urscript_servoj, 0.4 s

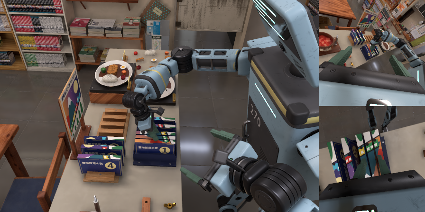R joints 88 32 -92 81 -79 95 -125, 439 -188 128, -42 4 -91, 12 99 -1, 33. L joints 57 78 -14 133 -66 55 20, 360 215 478, 45 -79 -42, -68 -60 41, 110. Torso joints 506. Base. Camera 506 628 977, -7 -76 -64, -100 8 2
servoj([1.5376, 0.5652, -1.5985, 1.4056, -1.3805, 1.6570, -2.1803]) # right
rq_move(178) # right
servoj([0.9963, 1.3577, -0.2478, 2.3250, -1.1434, 0.9568, 0.3515]) # left
rq_move(0) # left
set_torso([0.506])
set_base([0.000, 0.000, 0.0000])

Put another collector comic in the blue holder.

servoj([1.5844, 0.5729, -1.5880, 1.3856, -1.3102, 1.6426, -2.0370]) # right
servoj([0.9988, 1.3568, -0.2480, 2.3251, -1.1440, 0.9580, 0.3528]) # left
